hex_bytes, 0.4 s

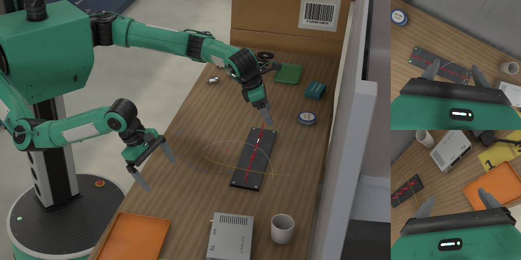R -107 958 1160, 45 89 -9, -58 22 -79, 110. L 234 939 1435, 45 89 -3, -4 -1 -100, 80. Camera 2005, 0 57 82, 100 0 0

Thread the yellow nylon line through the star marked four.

done
